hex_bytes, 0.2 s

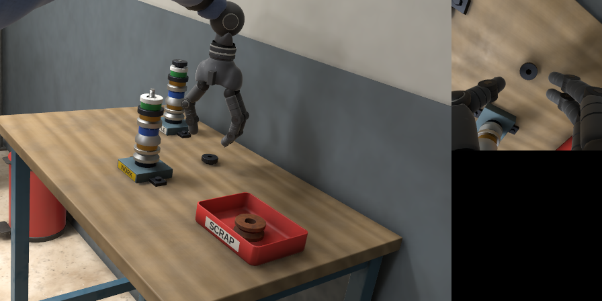R 24 416 1237, 0 100 0, 91 0 -40, 69, tips 0 -46 177, 15 45 178, -15 45 178. Camera 497, 5 35 94, 99 -14 0

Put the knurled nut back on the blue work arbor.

82A8138047FB7FD7B08C4800800800800800800800800800
